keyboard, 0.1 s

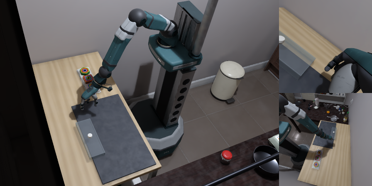R -140 1393 1140, 5 98 -17, -88 -4 -47, 46, tips 15 6 125, 15 88 126, 6 44 74. Base. Camera 2287, 9 73 67, 99 -12 0

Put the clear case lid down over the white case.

> d4 s29 k2 l1
